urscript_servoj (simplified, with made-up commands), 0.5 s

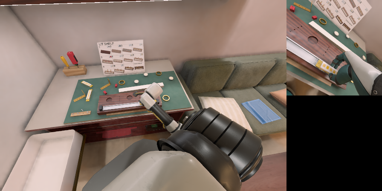R joints -7 20 119 2 -86 37, 373 -346 83, -11 5 -99, 86 -50 -12, 20, tips 15 29 124, 24 63 126, 7 63 125, -10 43 56, -22 42 51. Torso joints 416. Base. Head -38 52. Camera 52 -51 711, 48 -38 -79, -61 -79 0
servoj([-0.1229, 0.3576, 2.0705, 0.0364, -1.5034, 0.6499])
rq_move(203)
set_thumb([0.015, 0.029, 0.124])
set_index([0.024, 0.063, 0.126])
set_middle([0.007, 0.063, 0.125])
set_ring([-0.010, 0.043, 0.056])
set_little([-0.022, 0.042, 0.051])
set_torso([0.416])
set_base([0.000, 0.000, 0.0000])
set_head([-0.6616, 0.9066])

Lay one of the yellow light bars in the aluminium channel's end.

servoj([-0.1160, 0.3419, 2.0336, 0.0206, -1.4773, 0.6536])
rq_move(243)
set_thumb([0.016, 0.041, 0.121])
set_index([0.023, 0.056, 0.123])
set_middle([0.006, 0.059, 0.123])
set_little([-0.021, 0.042, 0.050])
set_base([0.000, 0.000, -0.0005])
set_head([-0.6601, 0.9069])
